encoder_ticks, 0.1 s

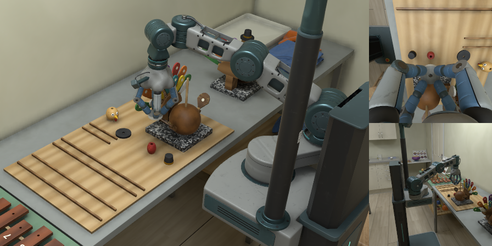R joints 118 -135 59 30 -45 91 107, 454 56 173, 2 0 -100, 71 -70 1, 28, tips 0 -23 155, 23 0 155, 0 23 155, -23 0 155. Torso joints 576. Base. Camera -515 1151 1114, 51 -66 -56, -76 -64 6
3390,507,2716,2388,1535,3080,3266,28,0,-23,155,23,0,155,0,23,155,-23,0,155,576,0,0,2048

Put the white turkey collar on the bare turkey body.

3373,581,2606,2513,1467,3073,3277,13,0,-17,152,12,0,150,0,12,150,-12,0,150,577,0,0,2048
